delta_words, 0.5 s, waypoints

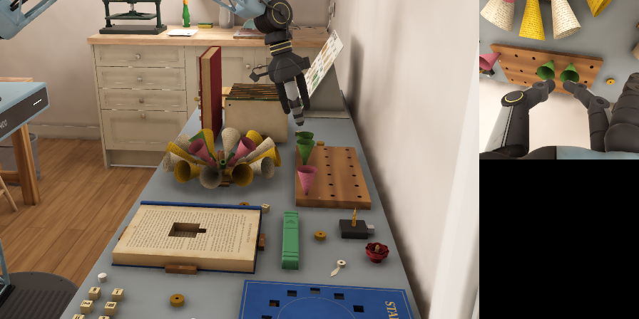R 162 412 1302, 27 94 -20, 10 18 98, 13, tips 0 -20 176, 30 124 158, 0 17 178, -30 123 159. Base. Camera 1379, 0 38 92, 100 0 0

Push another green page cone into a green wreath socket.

R right 25 down 29 away 44 tipnear 6 cw 3 tipright 12 open 1t500500500i500501499m500501500r500502498 B500500500
